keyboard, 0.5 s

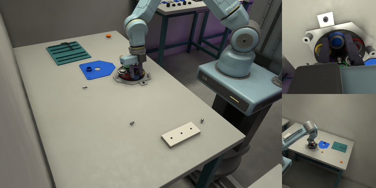R 22 509 785, 13 96 -23, -85 -1 -52, 29. Base. Camera 543, 4 62 78, 100 -6 0

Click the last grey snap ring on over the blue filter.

> a1 r4 w1 x2
